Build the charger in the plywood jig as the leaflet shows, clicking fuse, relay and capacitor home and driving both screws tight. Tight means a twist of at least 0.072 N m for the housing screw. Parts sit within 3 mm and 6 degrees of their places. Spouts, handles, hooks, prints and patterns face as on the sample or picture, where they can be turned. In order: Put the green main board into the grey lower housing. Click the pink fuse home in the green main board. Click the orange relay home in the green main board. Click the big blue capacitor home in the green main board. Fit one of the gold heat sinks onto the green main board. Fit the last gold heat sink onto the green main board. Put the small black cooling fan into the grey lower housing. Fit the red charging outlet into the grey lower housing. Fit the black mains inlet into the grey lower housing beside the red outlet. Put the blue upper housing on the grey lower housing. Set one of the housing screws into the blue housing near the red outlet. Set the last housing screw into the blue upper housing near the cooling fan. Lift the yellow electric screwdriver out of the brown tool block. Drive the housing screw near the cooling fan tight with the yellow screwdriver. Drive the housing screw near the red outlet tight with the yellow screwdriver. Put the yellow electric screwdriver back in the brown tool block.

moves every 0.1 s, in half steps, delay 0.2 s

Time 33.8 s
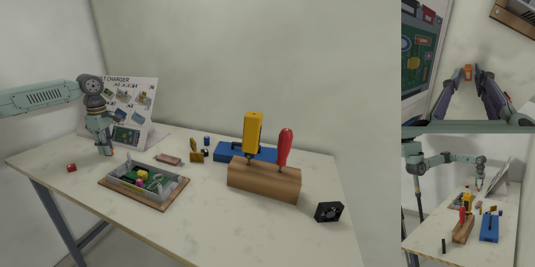C525 R403587406499600500493500400023e347533336

hold
R500484500
R502468495500496500500
R515456475500482500500e497484495
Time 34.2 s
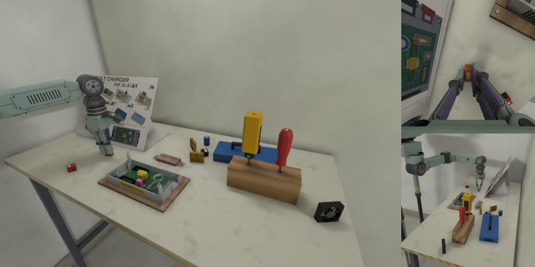C525 R403588406499600500493500400014e347534336

R531454452500466500500
R547462430500450500500
R555474419499440498500
R562482416499438498500
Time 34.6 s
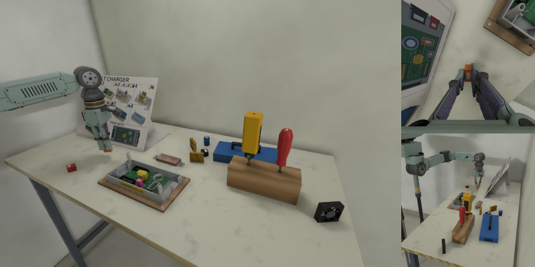C525 R406580401499600501506501400013e346530334

R568484415497442499500
R575486421497452499500
R581486427499460498500
R586488433499466498500e532480536
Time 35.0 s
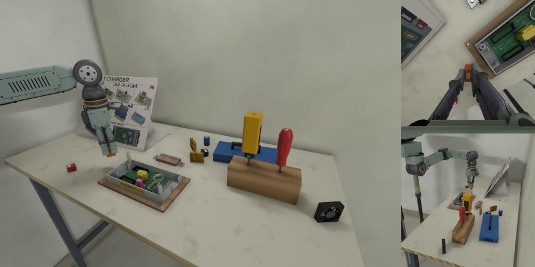C525 R419575383499600501547501412013e345525332

R591490435497470499500e544476546
R594494441497468499500e554468550
R592500446499464498500e560468549
R588508452499462498500e562474548
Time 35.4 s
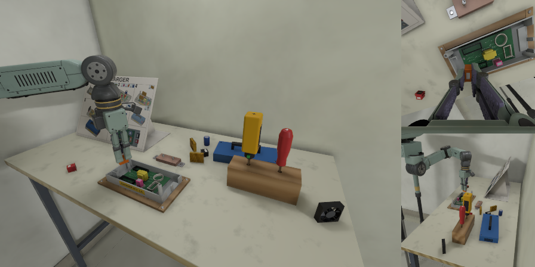C525 R437572369499600500569501427013e352519339

R581516456499464498500e565478545
R557522471499472498500e548490533
R534524484499484498500
R513516494
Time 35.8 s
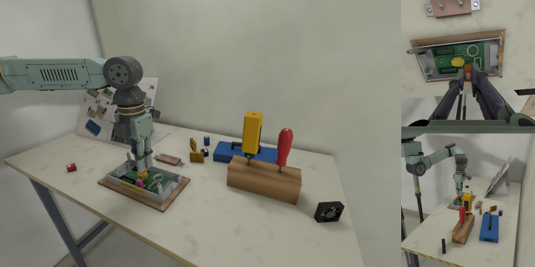C525 R455574358499600500585500448013e366513349

R504506498502498499500
hold
R500500500500500500500
hold
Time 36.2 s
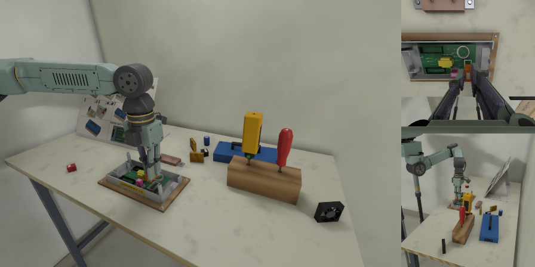C525 R460577356500600500589500454013e369513352

hold
R499506503498500501500
R499512503
R501524502498500501500
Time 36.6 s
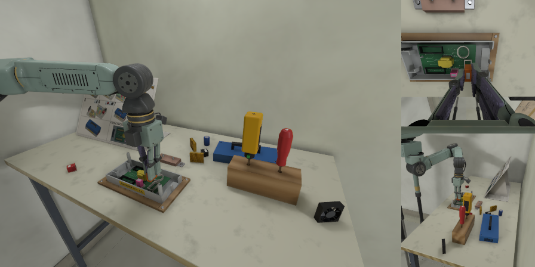C525 R460577356500600500589500454013e369513352

R500532500
R500534500
R500528500
R500522500
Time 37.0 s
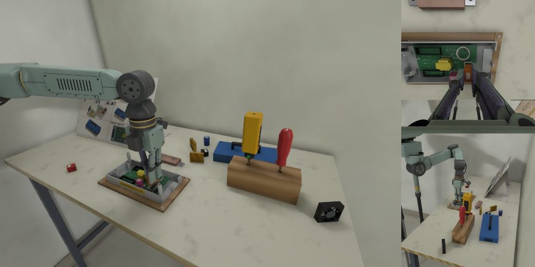C525 R460582356499600499589500455013e370515353

R500528500
R500530500
R500530500
hold
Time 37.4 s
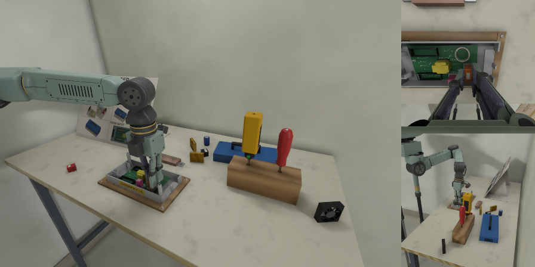C525 R460585356500600499589500455013e370516354

hold
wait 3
R500518500
R500508500
R500500500
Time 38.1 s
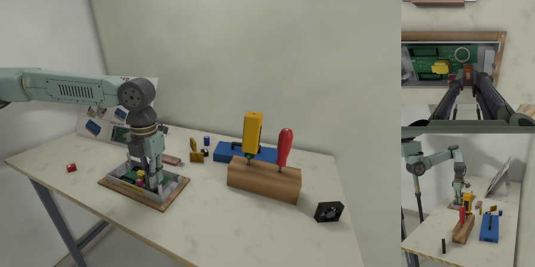C525 R460585356500600499589500455013e370516354

R500496500
hold
R500496500
hold
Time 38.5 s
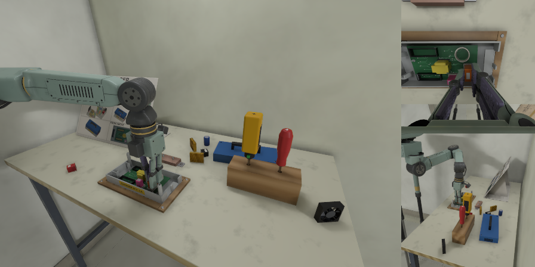C525 R460585356500600499589500454013e370516354

hold
hold
R500502500
R500504500500500500510
R500504500500500500509
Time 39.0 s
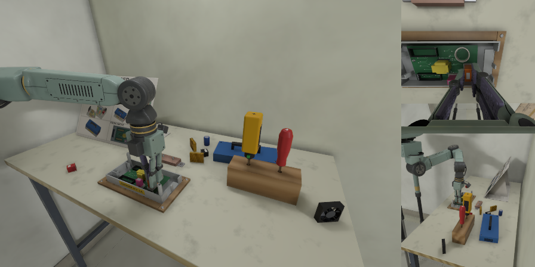C525 R460584356500600499589500454013e370516353

hold
hold
hold
hold
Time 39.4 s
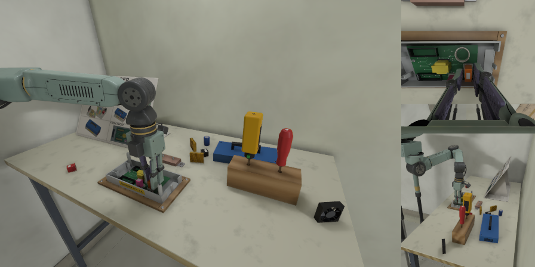C525 R460585356500600499589500454022e370516354

R500484500
R501466502
R509452514500496500500
R520452533500492500521
R537464560500488500500
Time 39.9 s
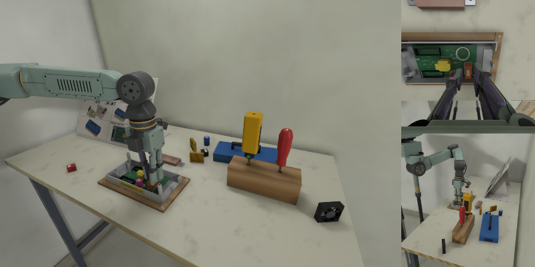C525 R460580356500600499589500455022e370514353

R550478583501482502500
R558490596501480502500
R558498596502480499500
R558500596502480499500e570514531
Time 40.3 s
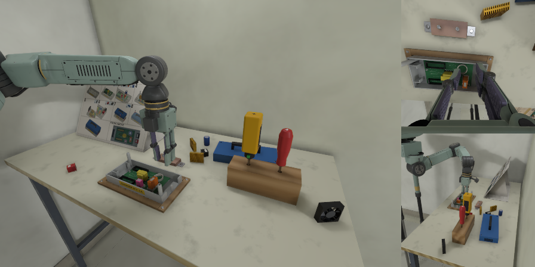C525 R468573370499600499594500465037e378511356

R559500598502480499500
R561502597502482499500
R560504600504484498500
R559510598504484498500
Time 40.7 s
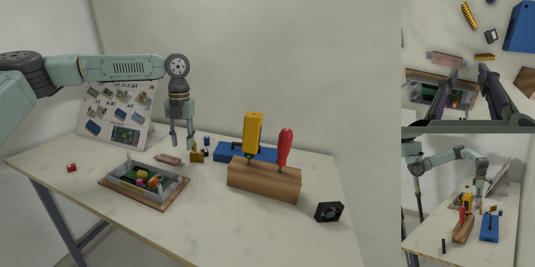C525 R481573391500600498598500478043e393512363

R559514598504482498500
R558518590503482501500
R552518584503484501500
R542516566504488498500
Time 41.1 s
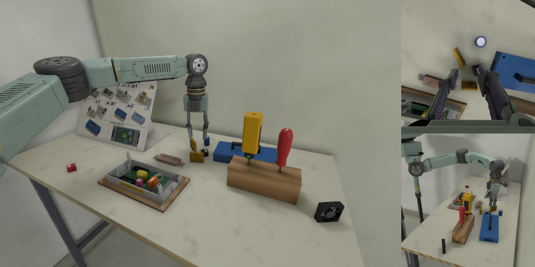C525 R495575414500600498600500492043e418517368

R526512545504492498500
R513506523
R503504507503498501500
R501502502
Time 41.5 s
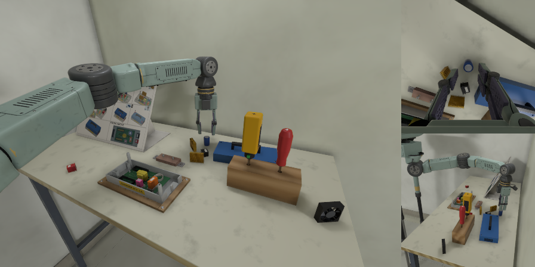C525 R501577424500600499600500499043e431521367

hold
hold
hold
R498508501
R499514498
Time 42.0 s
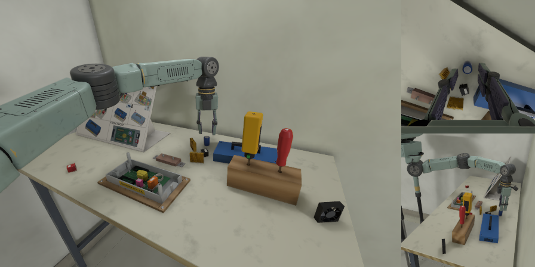C525 R501577424500600500600500499043e431521367

R499516498
R499514498
R498520501
R500526500
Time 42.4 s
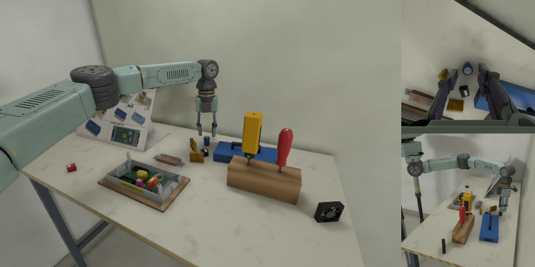C525 R501580424500600500600500499043e431522368

R500526500
R500522500500500500460
R500512500500500500460
R500506500500500500460
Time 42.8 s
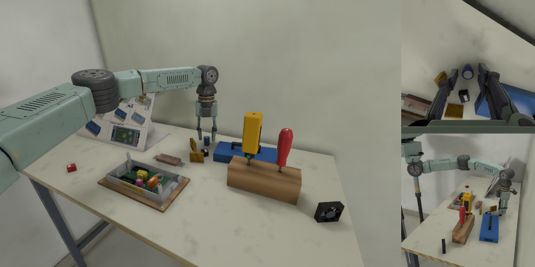C525 R501585424500600500600500499042e430524368

R500502500502500499464
hold
R500500500500500500500
hold
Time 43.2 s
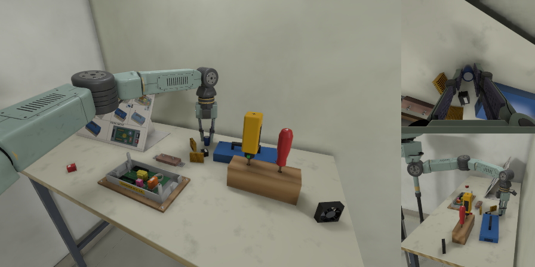C525 R501586424500600501600500499024e430525368

hold
hold
R500486500
R498468496
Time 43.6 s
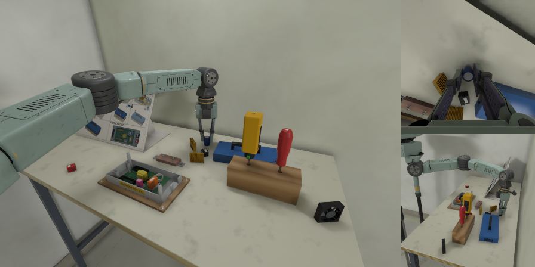C525 R501586424500600500600500499023e430525368

R492450482500498500500
R484440461500496500500
R474440439500494500500
R464450422498490501500
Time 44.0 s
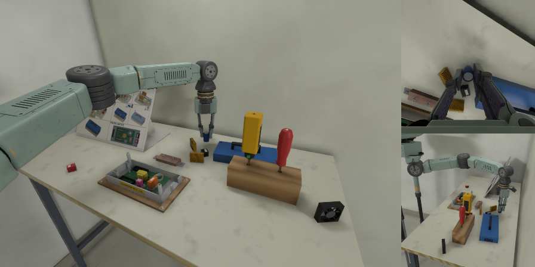C525 R500579421500600501600500500023e428521368

R454466416497488499500
R448480412497486499500
R441488413496484500500
R438494414496482502500
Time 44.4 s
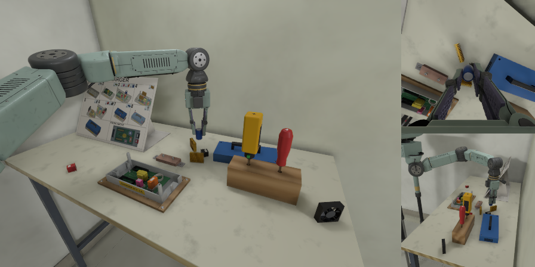C525 R492569405501600502600499508023e412512366

R434500416498478501500e418488476
R435504418498476501500e420488471
R433508419496474502500e424504474
R433510419496468502500e425518476
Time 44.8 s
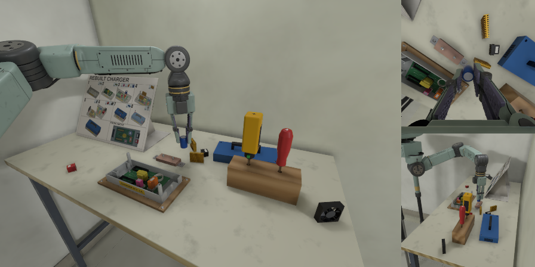C525 R479568387501600502598499522023e394507362

R438514423497462499500e429512471
R446518432497460499500e441498468
R465524453498470501500e463498478
R481526474498482501500
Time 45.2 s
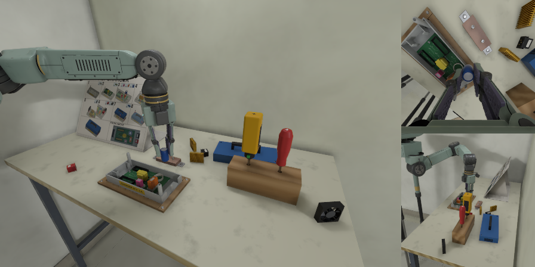C525 R465571370501600501590499544023e377508355

R493518490
hold
hold
hold
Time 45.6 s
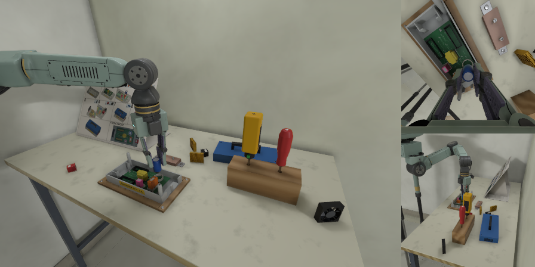C525 R461575365500600500584500554023e372509352

hold
R498508501500498500500
R496518502
R496528502501498502500
R498534501
R500534500
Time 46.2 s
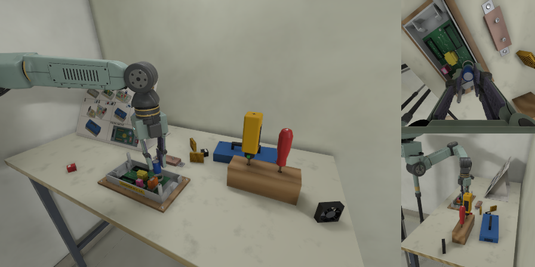C525 R461578366500600500583500555023e372509352

R500530500
R500522500
R500522500
R500528500
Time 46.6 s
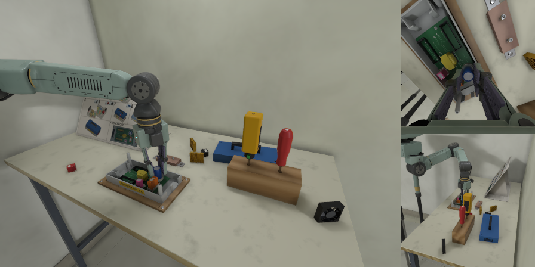C525 R461583366499600501583500556023e372512354

R500532500
R500534500
hold
hold
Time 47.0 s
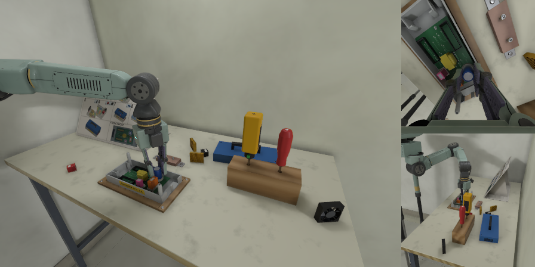C525 R461583365500600501583500555023e373512354

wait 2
R500520500
R500508500
R500502500
R500496500
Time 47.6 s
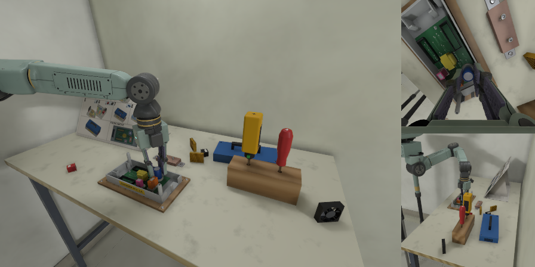C525 R461583366500600501583500555023e372512354

hold
R500496500
hold
hold
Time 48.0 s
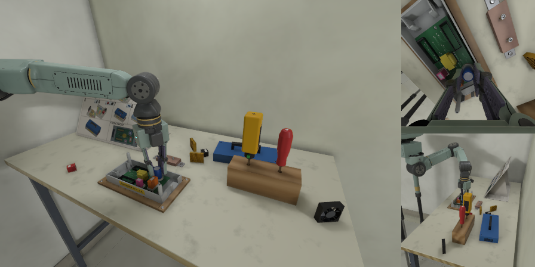C525 R461583365499600500583500555023e372511353

hold
R500502500
R500504500500500500510
hold
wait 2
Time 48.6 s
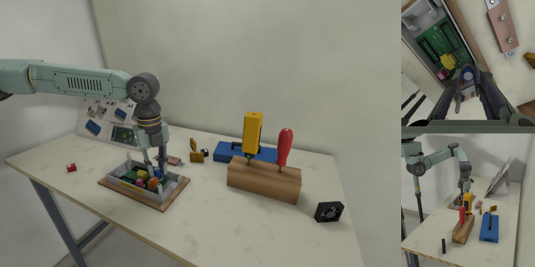C525 R461583366499600500583500555030e372511353

hold
hold
R500486500
R501470502
R504456509
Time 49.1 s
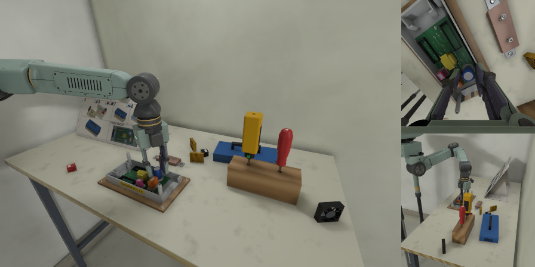C525 R461583365499600500583500555033e372511354

R509454520500500500497
R523462544500502500500
R535474570500504500500e541504525
R544488585500504500500e554516535
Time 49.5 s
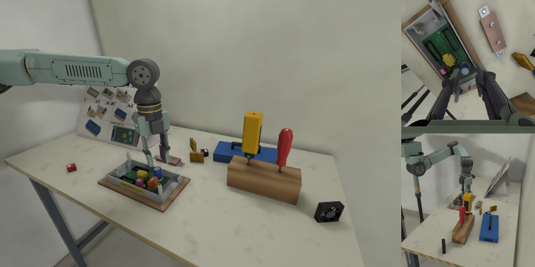C525 R462574369500600501583500555032e373508353

R547498591500504500500e560516534
R547502591500508500500
R549500594502514499500
R549502594502520499500
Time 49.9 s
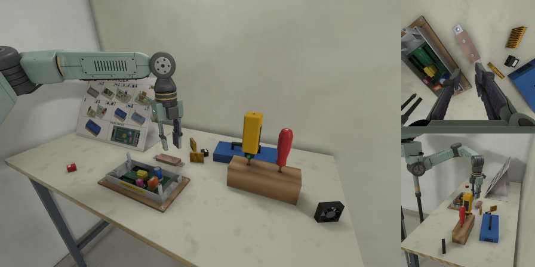C525 R472572387500600500585501553030e384510359

R548506593502524499500
R545514587502522499500
R542520575502516499500
R528524551502510499500
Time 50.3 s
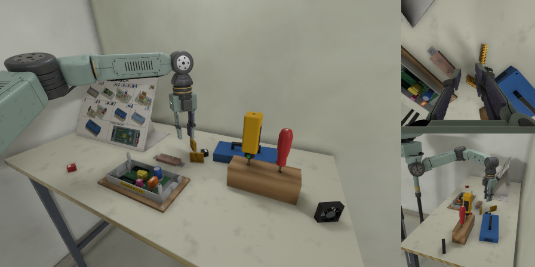C525 R483573408500600499592501538030e403515366

R515526526
R503518512
R502508504502502499500
hold
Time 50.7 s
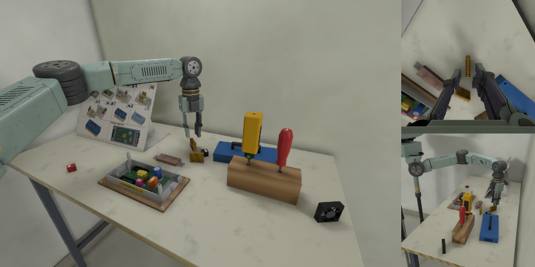C525 R487577415500600499594500534030e410518368

hold
hold
R500506500
R499512498
R499516498
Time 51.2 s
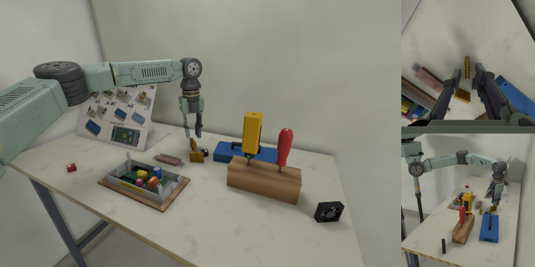C525 R487577416500600500594500533030e410519368

R499516498503500501500
R499516498
R500518500500500500500
R498520501
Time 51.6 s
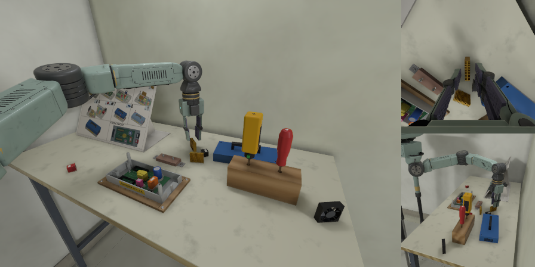C525 R487580415500600500594500533030e410520368

R500516500500500500470
R500510500
hold
R500502500
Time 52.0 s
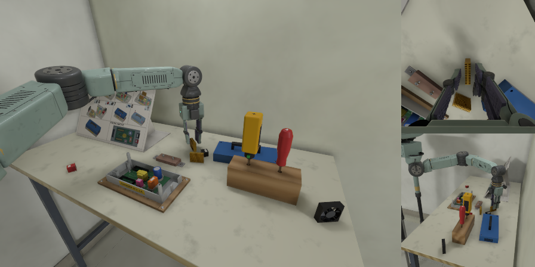C525 R487584415500600501594500533026e410522368

hold
hold
R500486500
R496472497500498500500
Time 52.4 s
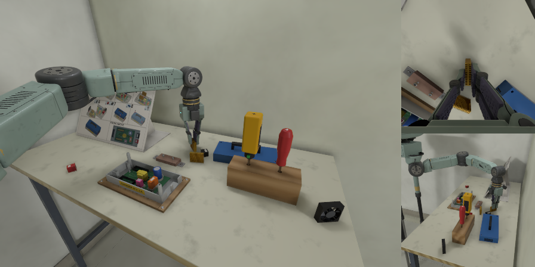C525 R487584415500600501594500533012e410522368

R484460485500492500500
R469456471500484500500
R449462453500474500500
R435474437497466499500
